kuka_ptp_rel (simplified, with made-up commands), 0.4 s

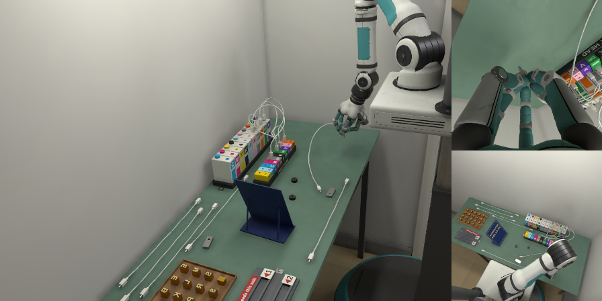R joints 41 42 145 -29 -27 -3, 346 -178 930, 37 -3 -93, 92 -17 37, 6, tips 0 -10 140, 13 -4 148, 10 8 142, -8 7 143, -11 -4 148. Torso joints 866. Base. Camera -80 1467 1775, 46 -75 -48, -87 -48 -10

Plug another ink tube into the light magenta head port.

PTP_REL {A1 -9.93, A2 6.33, A3 -5.12, A4 4.65, A5 -15.27, A6 -0.61}
GRIP(0.0)
